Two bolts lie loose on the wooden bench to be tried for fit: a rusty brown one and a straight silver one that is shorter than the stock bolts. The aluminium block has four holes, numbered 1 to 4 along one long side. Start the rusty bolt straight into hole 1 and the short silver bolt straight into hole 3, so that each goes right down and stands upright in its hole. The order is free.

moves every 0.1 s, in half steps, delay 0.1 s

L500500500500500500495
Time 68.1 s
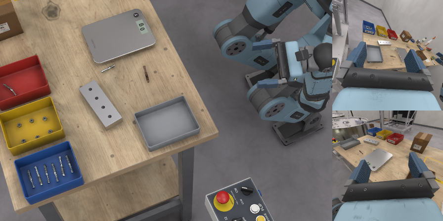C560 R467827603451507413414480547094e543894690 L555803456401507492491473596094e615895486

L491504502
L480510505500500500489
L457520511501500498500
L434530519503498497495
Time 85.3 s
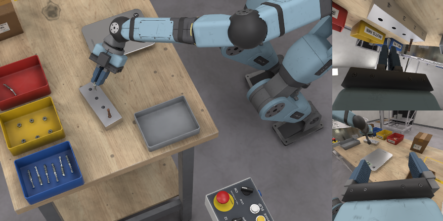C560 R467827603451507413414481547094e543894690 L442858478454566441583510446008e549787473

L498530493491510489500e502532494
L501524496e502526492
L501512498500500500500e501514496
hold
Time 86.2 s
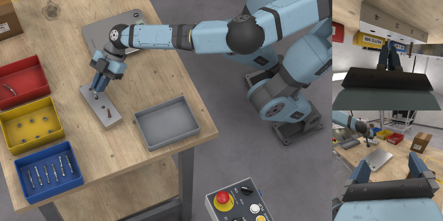C560 R467827603451507413414481547094e543893690 L442864476455566440580500440008e548793473

L499508502
L500510500
L501510498
L500510500
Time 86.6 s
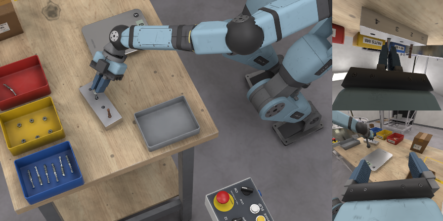C560 R467827603451507413414481547094e543893690 L442866477455566440580500440008e548794473

L500510500
L500508500
L501508498
L500510500
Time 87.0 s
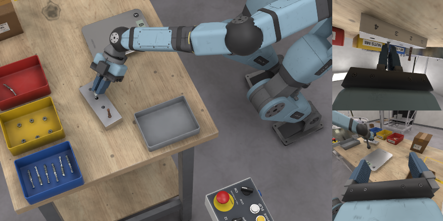C560 R467827603451507413414481547094e543893690 L442868477455566440580500440008e548795473

L500510500
L500508500
hold
L500502500
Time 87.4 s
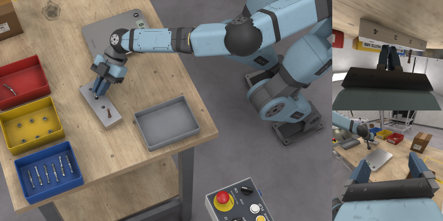C560 R467827603451507413414481547094e543893690 L442870476455566440580500440008e547796474

hold
hold
L500500500500500500515
L500500500500500500514
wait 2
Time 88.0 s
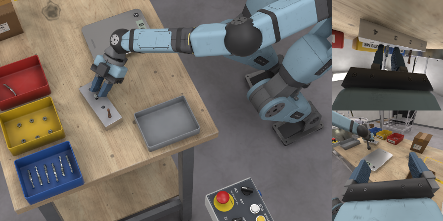C560 R467827603451507413414481547094e543893690 L442870476455566440580500440023e547796474

L502498501
L507488506
L511474513
L526450526
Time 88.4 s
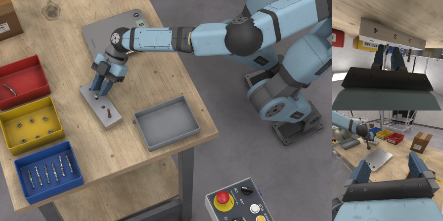C560 R467827603451507413414481547094e543893690 L443869477455566440580500440022e548795473

L541432537500500500540
L558428544500500500540
L569434543500500500540
L566448538500500500540
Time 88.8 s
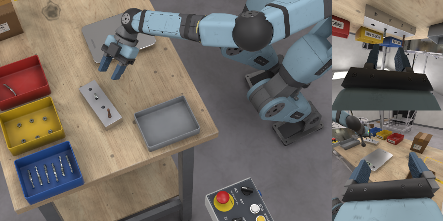C560 R467827603451507413414481547094e543893690 L453854486454565440580500440052e552784469

L556464529501498498533
L541480518501498498500
L524490509
L512496503
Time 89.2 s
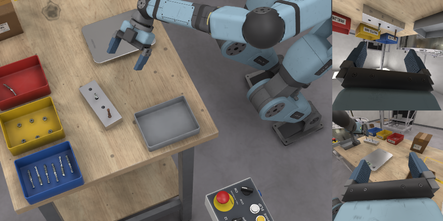C560 R467827603451507413414481547094e543893690 L464847491454566440580500440094e557775465

hold
hold
hold
hold
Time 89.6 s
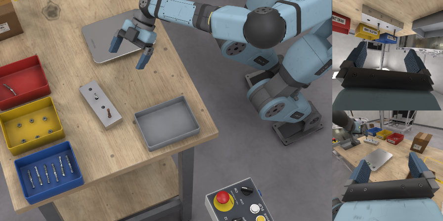C560 R467827603451507413414481547094e543893690 L465847492455566440580500440094e558775464

hold
hold
hold
hold
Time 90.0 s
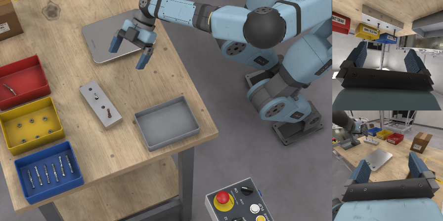C560 R467827603451507413414481547094e543893690 L465847492455566440580500440094e558775464

hold
hold
hold
hold
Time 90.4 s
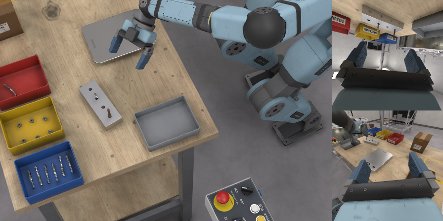C560 R467827603451507413414481547094e543893690 L465847492455566440580500440094e558775464

done
